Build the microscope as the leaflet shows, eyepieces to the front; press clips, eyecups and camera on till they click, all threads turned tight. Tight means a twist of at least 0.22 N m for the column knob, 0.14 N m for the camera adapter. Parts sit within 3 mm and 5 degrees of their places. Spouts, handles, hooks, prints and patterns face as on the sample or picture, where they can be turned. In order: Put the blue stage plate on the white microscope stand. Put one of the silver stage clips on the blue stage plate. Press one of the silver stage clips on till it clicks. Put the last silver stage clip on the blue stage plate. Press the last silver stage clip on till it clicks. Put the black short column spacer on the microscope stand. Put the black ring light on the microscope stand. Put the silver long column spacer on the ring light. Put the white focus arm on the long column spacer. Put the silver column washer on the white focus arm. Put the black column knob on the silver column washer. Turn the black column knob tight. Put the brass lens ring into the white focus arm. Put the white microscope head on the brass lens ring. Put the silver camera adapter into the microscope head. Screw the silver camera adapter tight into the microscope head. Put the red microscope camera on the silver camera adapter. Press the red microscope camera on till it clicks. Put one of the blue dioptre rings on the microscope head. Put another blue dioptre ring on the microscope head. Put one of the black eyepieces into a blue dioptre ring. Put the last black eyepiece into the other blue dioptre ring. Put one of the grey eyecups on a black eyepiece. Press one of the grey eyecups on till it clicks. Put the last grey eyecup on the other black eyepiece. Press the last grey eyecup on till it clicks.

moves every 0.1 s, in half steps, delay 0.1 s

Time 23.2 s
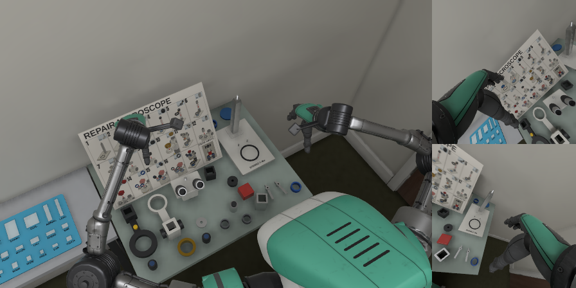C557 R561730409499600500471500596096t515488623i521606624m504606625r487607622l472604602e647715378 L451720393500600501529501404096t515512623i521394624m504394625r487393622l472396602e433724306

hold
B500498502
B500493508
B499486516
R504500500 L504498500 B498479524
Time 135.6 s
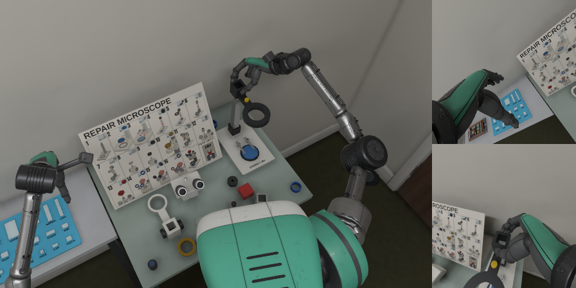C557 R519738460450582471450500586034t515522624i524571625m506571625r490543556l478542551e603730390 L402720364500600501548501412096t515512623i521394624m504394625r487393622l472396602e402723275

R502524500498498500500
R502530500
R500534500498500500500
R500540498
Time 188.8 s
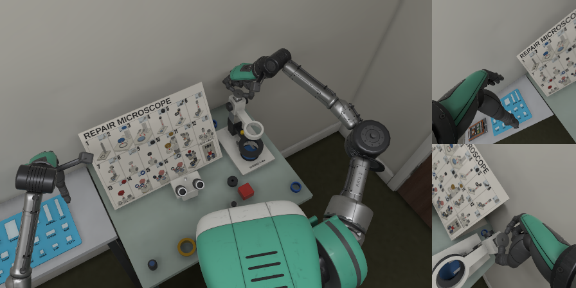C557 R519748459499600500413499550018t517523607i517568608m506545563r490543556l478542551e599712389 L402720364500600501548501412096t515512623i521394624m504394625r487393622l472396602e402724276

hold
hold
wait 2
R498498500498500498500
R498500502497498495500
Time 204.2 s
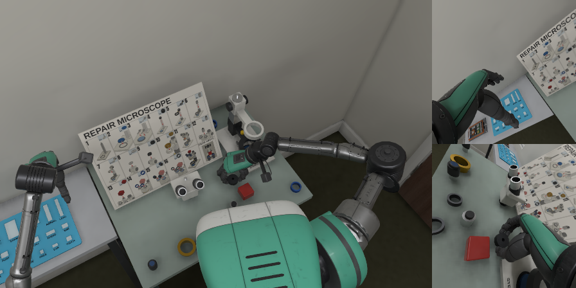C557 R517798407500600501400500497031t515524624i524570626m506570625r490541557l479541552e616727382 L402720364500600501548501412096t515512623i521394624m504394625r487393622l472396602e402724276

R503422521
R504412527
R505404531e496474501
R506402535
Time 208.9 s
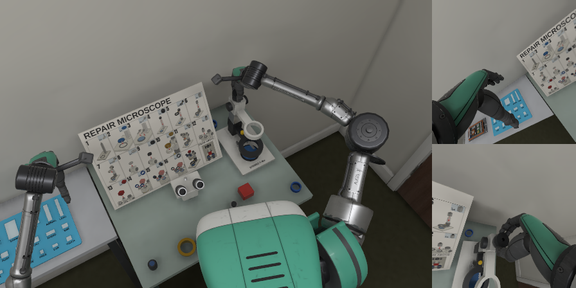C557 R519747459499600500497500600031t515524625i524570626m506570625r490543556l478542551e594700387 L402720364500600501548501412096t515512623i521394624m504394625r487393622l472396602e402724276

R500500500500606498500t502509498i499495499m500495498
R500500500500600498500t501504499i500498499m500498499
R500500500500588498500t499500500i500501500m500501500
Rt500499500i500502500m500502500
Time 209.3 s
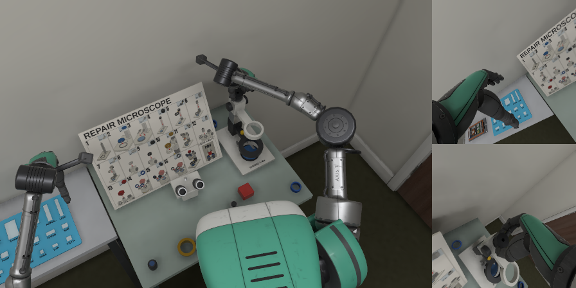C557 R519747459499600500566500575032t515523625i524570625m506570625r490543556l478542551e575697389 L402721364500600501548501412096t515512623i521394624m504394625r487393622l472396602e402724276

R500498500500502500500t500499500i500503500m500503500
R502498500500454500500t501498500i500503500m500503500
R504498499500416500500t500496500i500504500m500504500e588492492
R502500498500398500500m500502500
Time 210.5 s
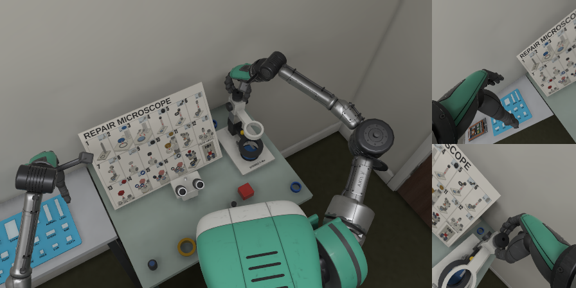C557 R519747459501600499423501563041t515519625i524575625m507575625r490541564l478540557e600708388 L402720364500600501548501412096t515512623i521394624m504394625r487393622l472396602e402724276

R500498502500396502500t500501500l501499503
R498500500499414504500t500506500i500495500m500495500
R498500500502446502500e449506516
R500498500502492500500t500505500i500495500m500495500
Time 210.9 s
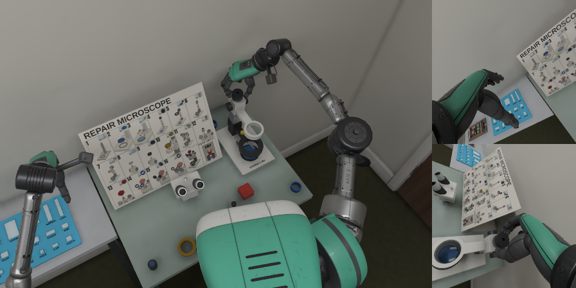C557 R519747459500600499400500507039t515520625i523574625m507574625r490541566l479539559e589714393 L402720364500600501548501412096t515512623i521394624m504394625r487393622l472396602e402724276

R502498498500538500500t500500499i500499500m500495500
R504498499500572500500t500502500i500499500m500499500e567484477 Le500502500
R502498498500592500500t501506499i500497499m500498499l500500499
R502500498500600500500t502511498i499494499m499495498r500500497l500501498
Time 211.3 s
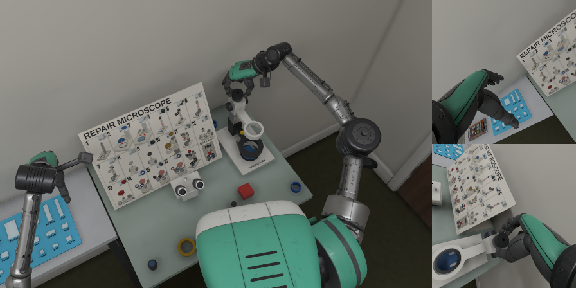C557 R519747459500600500403500526034t514522624i524571626m507571626r490541566l479539560e594713391 L402720364500600501548501412096t515512623i521394624m504394625r487393622l472396602e402724276

R500500498500600500500t502513497i499493498m499493497l501500497e524466480
R500500500502600500500t502511498r500500497l501501497
R500498500502604500500i499492499m500493498r500500497
R500498500500606500500i499493499l501501498e453456500
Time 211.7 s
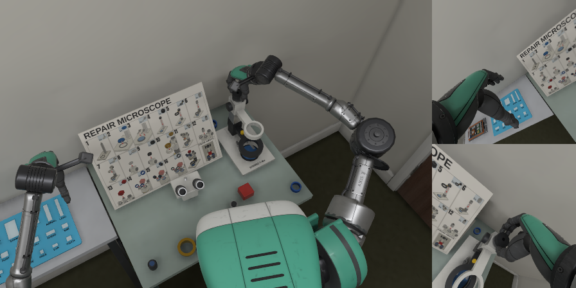C557 R519747459500600499445500583031t515525624i524571625m506571625r490541563l479539557e600706387 L402720364500600501548501412096t515512623i521394624m504394625r487393622l472396602e402724276

R500498500500606500500r500500497l500500498
R500498500500606498500
R500500500500606498500r500501497l500500498e401474508
R500500500500602500500t500507498i500496499m500497499r500500499l500500499
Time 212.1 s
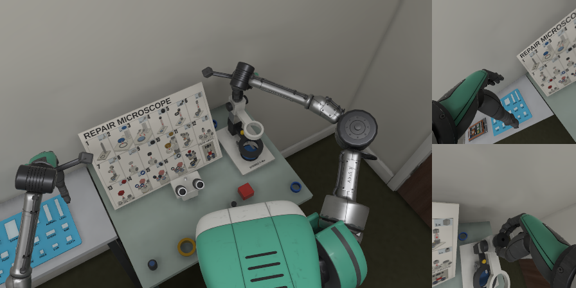C557 R519747459499600500529501596031t516524625i524570626m506570625r490541560l479540554e587698388 L402721364500600501548501412096t515512623i521394624m504394625r487393622l472396602e402724276

R500498500500592500500t500501500i500501500m500501500r500500501l500500501
R500498500500566500500t500499500
R500498500500522498500i500502500m500502500
R502500498500472498500t501499500i500503500m500502500e525490496
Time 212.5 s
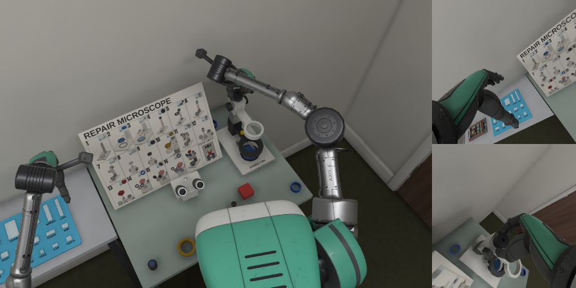C557 R518747459499600500576501565034t515522625i524571626m506571625r490541560l478540555e569698390 L402721364500600501548501412096t515512623i521394624m504394625r487393622l472396602e402725276

R502500498500428500500t501498500i500504500m500503500
R502500498500404502500t500497500m500503500
R502498500500396502500t500497500r500500501l501500501e603512491
R502498500500394500500r500500502l501499502
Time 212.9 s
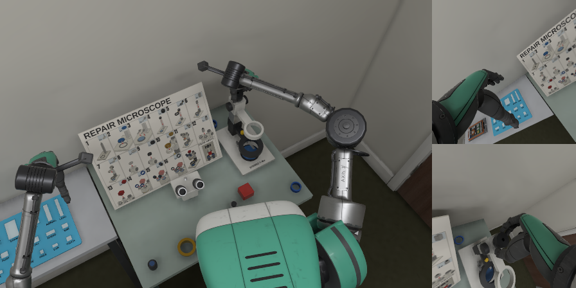C557 R519747459500600499532501595040t516519625i524575626m506574625r490541560l478540555e581697389 L402720364500600501548501412096t515512623i521394624m504394625r487393622l472396602e402725276

R500500498500394500500r500499503l501499503
R500500498500394502500t499500500r500499503e566536493
R500500500502396502500r500500502l500500502
R500498500502398502500r500500502
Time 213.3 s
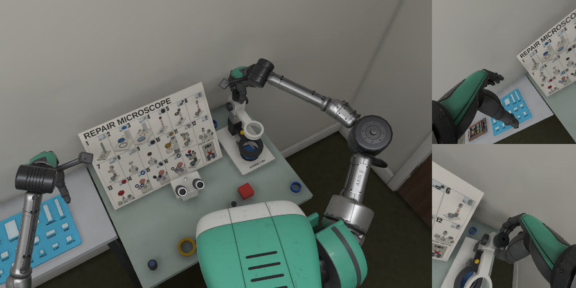C557 R519747459501600499457501590042t515518625i524575626m506575625r490540564l479539558e597703387 L402720364500600501548501412096t515512623i521394624m504394625r487393622l472396602e402725276

R502500500500400502500l500500501
R502498502500400502500l500500501
R500498502500396502500r500500501
R500500502500404502500t500505500i500496500m500496500e431518527
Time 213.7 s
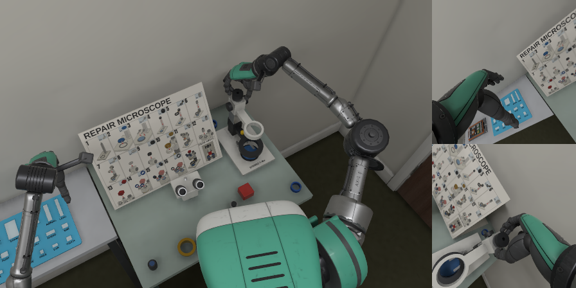C557 R519747459501600500408501538042t515518625i524575626m506575625r490540565l479539559e598711390 L402720364500600501548501412096t515512623i521394624m504394625r487393622l472396602e402724276

R498500500500432502500t500506500i500494500m500495500
R498498500500464502500t500506500m500495500
R500498498500486500500t500506500i500494500m500495500
Rt500502500i500499500m500499500
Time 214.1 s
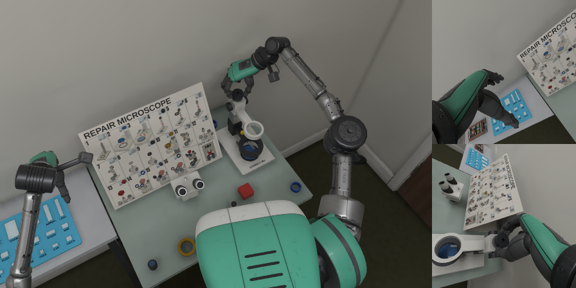C557 R519747459499600499400499496033t515523625i524571626m506571625r490540566l478539559e586714394 L402721364500600501548501412096t515512623i521394624m504394625r487393622l472396602e402725276

Rt500506498i499497499m500498499r500500499
R502500500500500500500t501510497i499495498m500495498r500500497l501501498
Rt501511497i499494498
Rr500500497l501501497
Ri499494499m500494498r500500497
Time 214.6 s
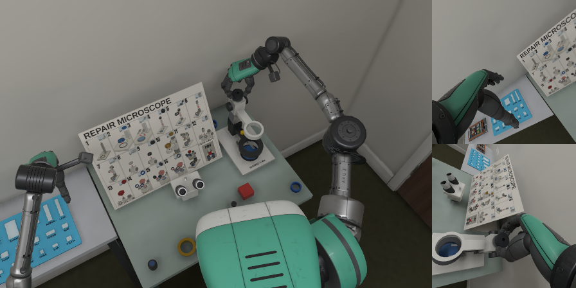C557 R519747459499600500400499495031t515524624i524570625m506571625r490540563l479540557e586714394 L402721364500600501548501412096t515512623i521394624m504394625r487393622l472396602e402725276

Rr500500497l500500498
Rr500500497l500500498
R502496498r500500497l500500498
Rt500511498l500501498
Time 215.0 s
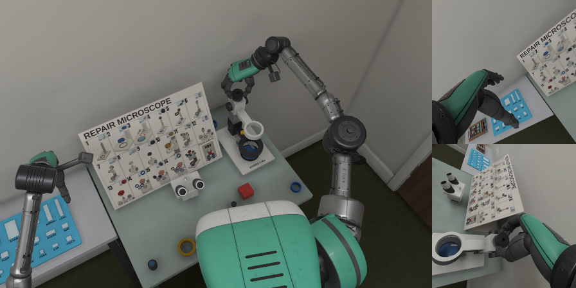C557 R519747459499600500400499495031t515524624i524570625m506571625r490540560l479540555e586714394 L402720364500600501548501412096t515512623i521394624m504394625r487393622l472396602e402725276

Ri499493499r500501498l500501498
Rr500501498l500501498
hold
R502498498500522500500
R502496498500552500500r499501499l500501499
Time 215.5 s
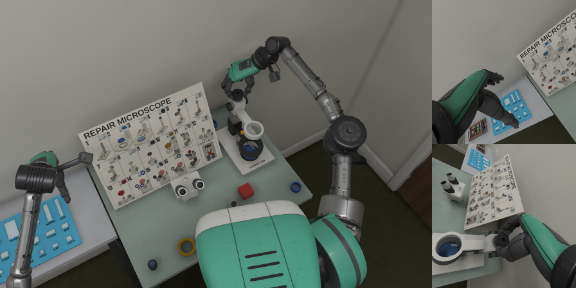C557 R519747459499600500400499496031t515525624i524570626m506571625r490541557l478541552e586714394 L402721364500600501548501412096t515512623i521394624m504394625r487393622l472396602e402725276

R502496498502576500500e567480475
R502496498502590500500
R502496498500598500500r500502499
R500498498500602502500
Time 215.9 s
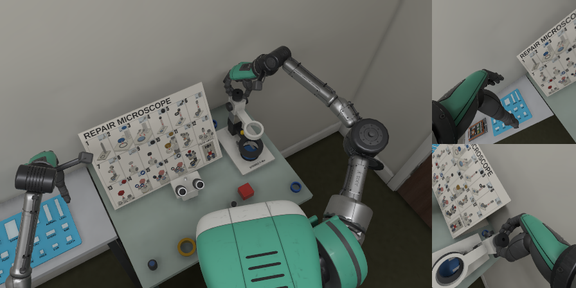C557 R519747459500600500414500552031t514525624i524570626m506571625r490542556l478542551e598711390 L402720364500600501548501412096t515512623i521394624m504394625r487393622l472396602e402724276

R500498500500602500500e498460486
R500498500500604500500
R502496500500606500500e452452498
R502496500500606500500
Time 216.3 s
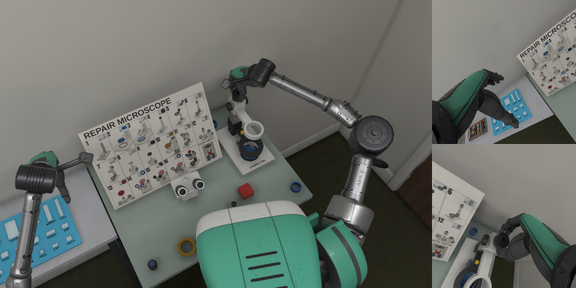C557 R519747459499600499473500596031t514525624i524570626m506571625r490543556l478542551e598703387 L402721364500600501548501412096t515512623i521394624m504394625r487393622l472396602e402724276

R502498500500606498500
R500496500500606498500
R500496500500600500500t501506499i499497499m500497499
R502498498500592500500t500501500i500501500m500501500
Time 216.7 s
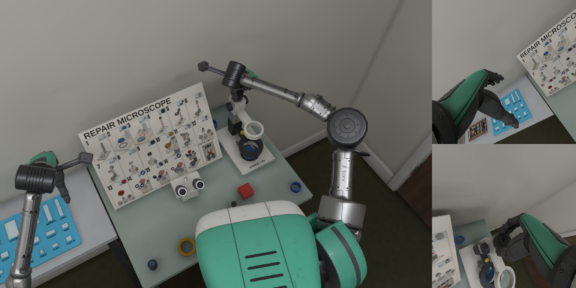C557 R518747459499600500548500588031t515524625i524570626m506570625r490543556l478542551e581697389 L402721364500600501548501412096t515512623i521394624m504394625r487393622l472396602e402725276

R502498498500562500500t501500500i500502500m500502500
R500498498500516498500t500499500i500502500m500503500
R502498498500468498500i500502500m500503500
R502500500500426500500t500498500i500503500m500503500
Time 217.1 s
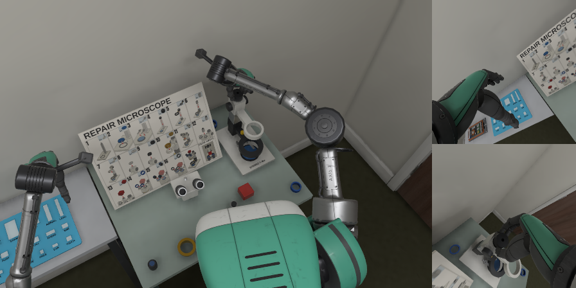C557 R519747459499600500575500567035t514522625i524572626m506572625r490543556l478542551e569698390 L402721364500600501548501412096t515512623i521394624m504394625r487393622l472396602e402724276

R502500498500402502500t500496499i500504500
R502500498500394500500e603516491
R502500498500394500500r500499502l500499501
R500500498500394502500r500496503l501498505
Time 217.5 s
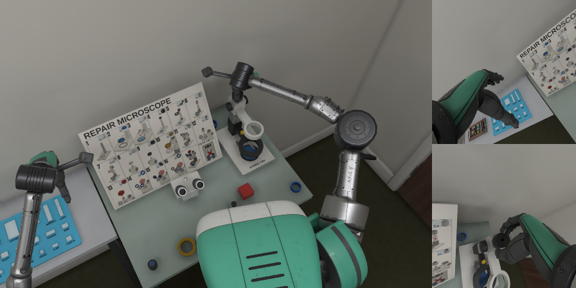C557 R519747459500600500511500599042t514518624i524576626m506575625r490543556l478542551e587699389 L402720364500600501548501412096t515512623i521394624m504394625r487393622l472396602e402724276

R500500498500394502500t501500500i500499500r500499505l500499503e562536492
R500498500500396502500r500499504l501498505
R500498500502398502500t500501500r500501505l501499504
R502500500502400502500r500499505
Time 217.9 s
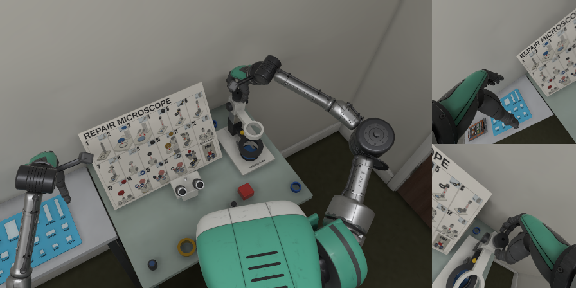C557 R519746459500600499440501580042t515518624i524575626m506575625r490541561l478540556e600707387 L402720364500600501548501412096t515512623i521394624m504394625r487393622l472396602e402725276

R502500502500400502500l500500502
R500498502500396502500r500500502l500500502e447520524
R498500500500406502500t500504500i499494499m500496500r500500501
R498498500502436502500m500495500r500500501
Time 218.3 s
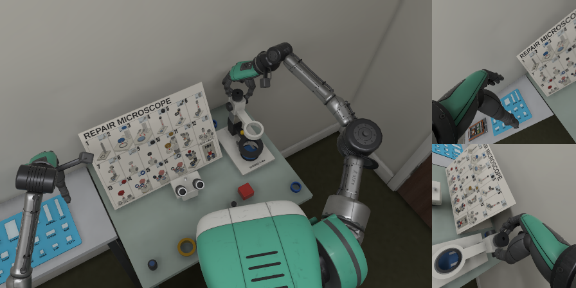C557 R519746459500600500402500518041t515519624i524575626m506575625r490540565l479539559e595713391 L402720364500600501548501412096t515512623i521394624m504394625r487393622l472396602e402724276

R498500498500478500500t500504500i500494500
R502498498500526500500t500503500i500501500m500500501
R504498499500564500500t500501500i500501500m500499500
R504498499500588500500t501504499i499499499m500497499r500500499l500500499e565478472
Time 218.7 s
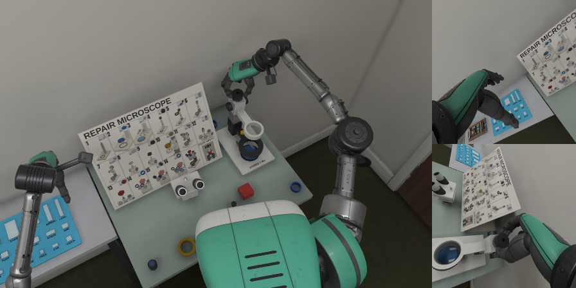C557 R519747459499600500401499514034t515523624i524571625m506572626r490540566l479539560e590714393 L402721364500600501548501412096t515512623i521394624m504394625r487393622l472396602e402724276

R502500500500600500500t501508499i499495499m500494498r500500497l500500497
R500500500500602500500t501509498i499494499m500493498l501500497
R500500498502602500500t501509498i499494499r500500497e507464485
R500500500502604498500i500494499m499493498r500500497l501501497
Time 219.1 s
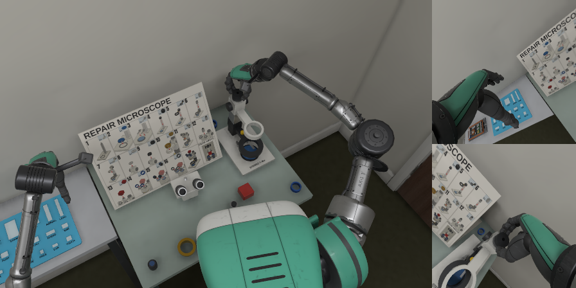C557 R519747459499600499428500569032t515525624i524571625m507572625r490540564l479539557e600709388 L402720364500600501548501412096t515512623i521394624m504394625r487393622l472396602e402724275

R500500500500606500500
R500498500500606500500r500500497e438460506
R502500500500606500500r500500497l500500498
R502500500500606498500e405470509
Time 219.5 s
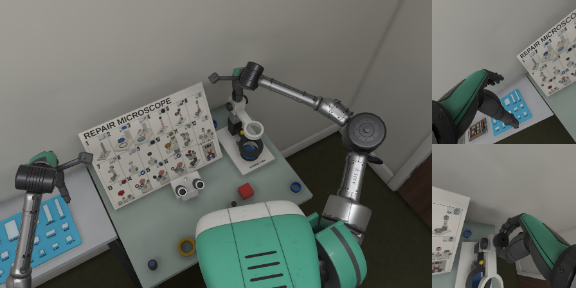C557 R519747459499600500506500600032t516524624i524571625m506571625r490540560l479540555e593701388 L402720364500600501548501412096t515512623i521394624m504394625r487393622l472396602e402725276

R500500500500602498500t500506499i499497500m500497499
R500498500500594500500t499502500i500499500m500499500r500500501l500500501
R500500500500574500500t499500500i500501500m500501500
R502500498500530500500t500499500i500502500m500502500
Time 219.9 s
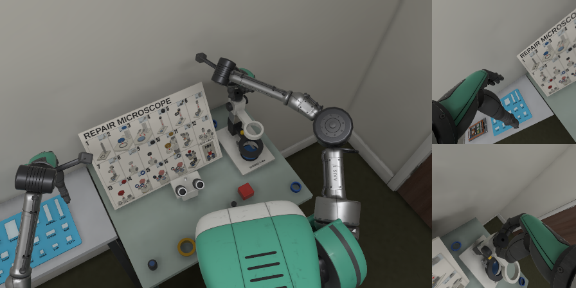C557 R519747459499600500570501571033t515522624i524570625m506570625r491540559l479540554e573698390 L402721364500600501548501412096t515512623i521394624m504394625r487393622l472396602e402724276

R502500498500482500500t501499500i500503500m500503500e514492498
R502498500500438500500i500503500m500503500
R502498498500408500500t500499500i500502500
R502498498500396500500e601508490
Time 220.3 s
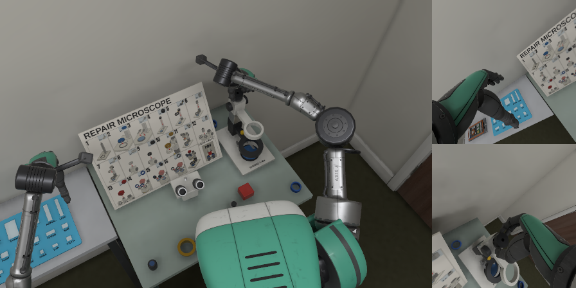C557 R519747459499600500553500585038t515521624i525574625m506574625r491540560l479540554e575697389 L402721364500600501548501412096t515512623i521394624m504394625r487393622l472396602e402725276

R502500498500394500500t500499500m500501500r500500502l500500502
R500500498500394502500t500499500r500501503
R500498500500394502500t500499500i499501500r500500504e570538491
R500498500502396502500t500499500r499501503l500500502
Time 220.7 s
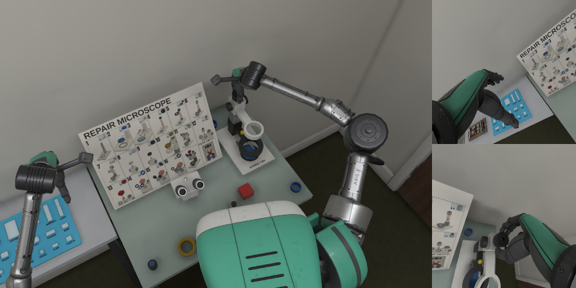C557 R519747459500600499479501598039t515520624i524574625m506575625r491540562l478540556e594702388 L402720364500600501548501412096t515512623i521394624m504394625r487393622l472396602e402725276

R500498500502398502500r500500502
R502498500502398502500t500499500r500500502l500500502
R502498502500398502500
R500500502500398502500e454524523
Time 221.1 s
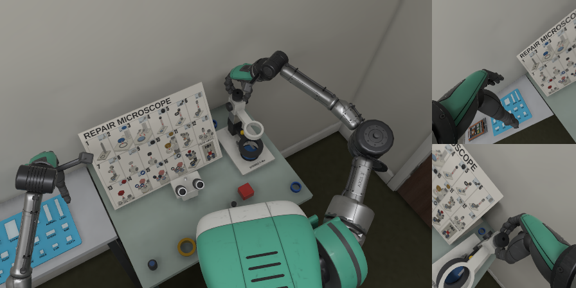C557 R519747459500600500418500557040t515519624i523575625m506575625r490540565l478540558e600710388 L402720364500600501548501412096t515512623i521394624m504394625r487393622l472396602e402724276

R498500502500402502500t500502500i500498500m500497500l501499501
R498498500502426502500t500504500i500495500m500495500
R500498498500456502500t500504500m500495500
R502498498500482500500t500504500i500495500m500495500
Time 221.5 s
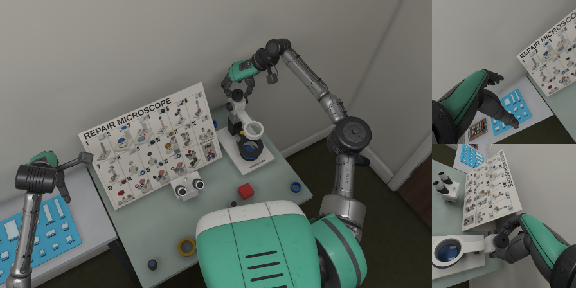C557 R519747459499600500400499500035t515522624i524572625m506572625r490540566l479539559e589714393 L402721364500600501548501412096t515512623i521394624m504394625r487393622l472396602e402725276

Rt500503500i500501500m501500500
Rt499500500i500499500m500498499
R502500500500500500500t500504499i500497499m500496498r500500499l500500499
Rt500508498i499494499m500493498r500500497l500500497
Rt501510498i499494499
R500498498500504500500r500500497
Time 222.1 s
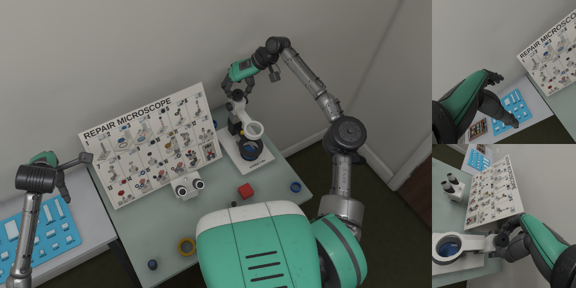C557 R519747459499600500400499495032t515524624i524571625m506571625r490540565l479539558e586715394 L402720364500600501548501412096t515512623i521394624m504394625r487393622l472396602e402725276

R500498498500530500500m500494498r500500497l501501498
R502498500500560498500l501501498e562486482
R502498498500582498500t501510498r500500497l501501498
R502500498502594500500r500500497l500500498e559474471
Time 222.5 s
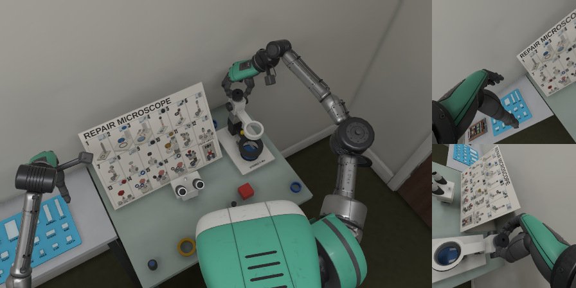C557 R519747459500600500401500517031t515524624i524570625m506570625r491540561l479540555e592713392 L402721364500600501548501412096t515512623i521394624m504394625r487393622l472396602e402725276

R502500498502600502500
R500498498500600500500r499501498l500500498
R500500500500602500500e487458490
R500500500500604500500
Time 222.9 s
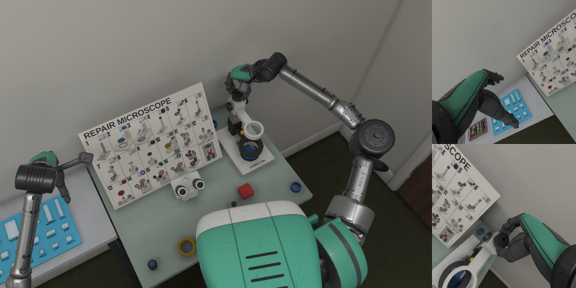C557 R519747459500600499436500577031t515525624i524571625m506571625r490540558l479540553e600708388 L402720364500600501548501412096t515512623i521394624m504394625r487393622l472396602e402724276

R502498500500606498500m500493498r500501499l500501499
R502498500500606498500e426462508
R502500500500606498500t500507499m500494499r500501499
R502498500500606498500t500504499i500496499m500496499e400476506
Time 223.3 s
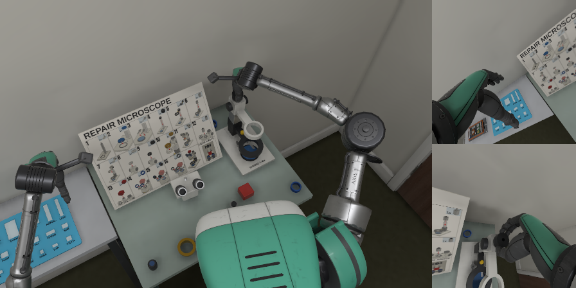C557 R519747459499600499507501600031t516525624i524571625m506570625r490541557l478541552e590699388 L402720364500600501548501412096t515512623i521394624m504394625r487393622l472396602e402725276

R500500500500600498500t500502500i500499500m500499500
R500498498500588498500t500501500i500501500m500501500
R500498498500548500500t500500499i500502500m500502500
R502500498500502500500t500499500i500502500m500502500
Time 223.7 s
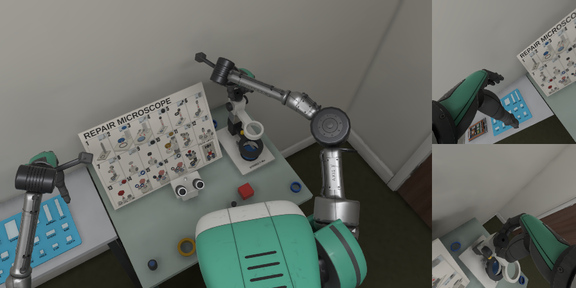C557 R519747459500600500572500570033t516523624i524571625m506571625r490542557l478541551e570697389 L402721364500600501548501412096t515512623i521394624m504394625r487393622l472396602e402725276

R504500501500454500500t500498500i500503500m500503500e549490496
R502498500500416500500t500498500
R502498498500398500500
R500500498500394500500e601516488
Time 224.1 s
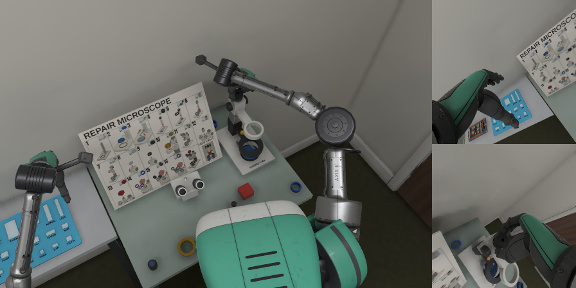C557 R519747459500600500552500586038t516521624i524574625m506574625r490542557l478541551e577696389 L402720364500600501548501412096t515512623i521394624m504394625r487393622l472396602e402724276

R500500498500394502500r500499502l500499502
R500500498500394502500t500499500r500498506l500498505
R500498500502394502500r500499506l500499504e560538494
R500498500502396502500r500500503
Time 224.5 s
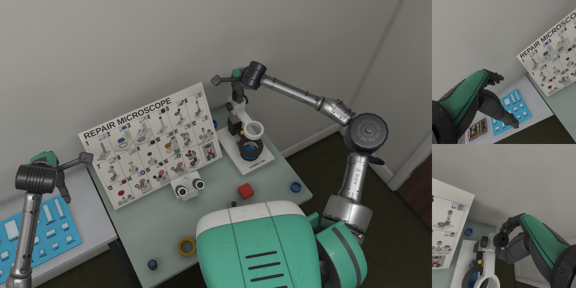C557 R519747459500600499477501597039t516520624i524575625m506574625r490541559l478540553e596702387 L402720364500600501548501412096t515512623i521394624m504394625r487393622l472396602e402725276

R500496500500398502500r500500502l501500502
R502498502500400502500r500500502
R502500502500398502500l500500502
R500500502500396502500i499499500m500499500r500500503l500499503e441522525
